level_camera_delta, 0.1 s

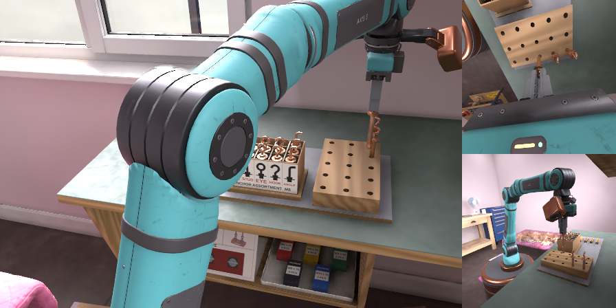R 282 397 813, 0 100 0, 30 0 96, 6. Base. Camera 613, -3 53 85, 100 6 0

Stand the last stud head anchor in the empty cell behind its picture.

R454450510500500500494 B500500500
